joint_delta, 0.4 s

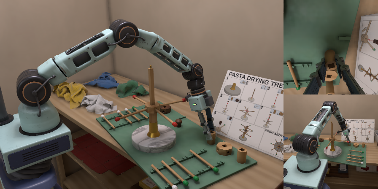R joints 12 61 1 68 -27 45 -96, 665 -223 57, 8 -34 -94, 98 22 1, 26. Torso joints 396. Base. Camera -174 -966 700, 51 77 -38, 82 -57 -5

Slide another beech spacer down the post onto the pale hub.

R487431502534514549520475 B500500500
